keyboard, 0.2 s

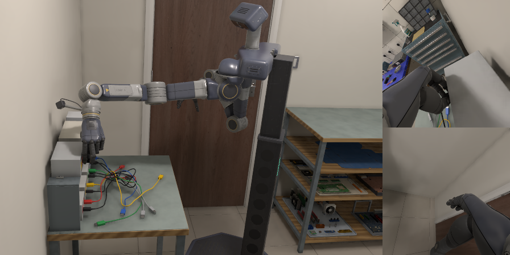R 35 699 2129, 0 100 0, -95 0 30, 96, tips 15 -12 123, 21 106 124, 4 106 125, -13 107 122, -28 104 102. L -318 613 1222, -4 100 -2, -32 0 95, 4, tips 8 -38 123, 22 -56 126, 0 -57 126, -10 -43 56, -22 -42 51. Base. Camera 834, 3 36 93, 100 -8 0

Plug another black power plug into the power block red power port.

R> a1 L> d5 s2 z2 thumb -3 32 12 index 3 -21 5 middle 1 -21 7 ring 0 2 7 little 1 1 6
